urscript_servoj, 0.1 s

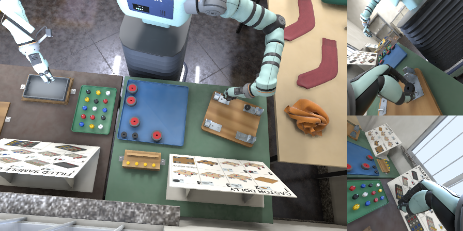R joints 47 103 -43 123 104 -35 13, 469 -299 219, 14 10 -98, 81 57 17, 0, tips 12 34 104, 18 42 105, 4 41 105. L joints -16 65 18 109 133 -98 -50, 296 420 57, 0 0 -100, -14 99 0, 11, tips 13 -23 105, 13 -56 105, 6 -38 52. Torso joints 210. Base. Camera 794 206 1065, -33 -2 -94, -22 97 6
servoj([0.8282, 1.8034, -0.7461, 2.1540, 1.8225, -0.6176, 0.2285]) # right
rq_move(255) # right
set_thumb([0.012, 0.034, 0.104]) # right
set_index([0.018, 0.042, 0.105]) # right
set_middle([0.004, 0.041, 0.105]) # right
servoj([-0.2836, 1.1317, 0.3182, 1.9019, 2.3259, -1.7025, -0.8728]) # left
rq_move(219) # left
set_thumb([0.013, -0.023, 0.105]) # left
set_index([0.013, -0.056, 0.105]) # left
set_middle([0.006, -0.038, 0.052]) # left
set_torso([0.210])
set_base([0.000, 0.000, 0.0000])

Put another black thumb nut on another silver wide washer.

set_thumb([0.013, 0.038, 0.103]) # right
set_index([0.017, 0.039, 0.105]) # right
set_middle([0.004, 0.040, 0.105]) # right
servoj([-0.2801, 1.1280, 0.3131, 1.8946, 2.3223, -1.7032, -0.8789]) # left
rq_move(255) # left
set_thumb([0.014, -0.034, 0.102]) # left
set_index([0.014, -0.046, 0.103]) # left
set_base([0.000, 0.000, -0.0003])
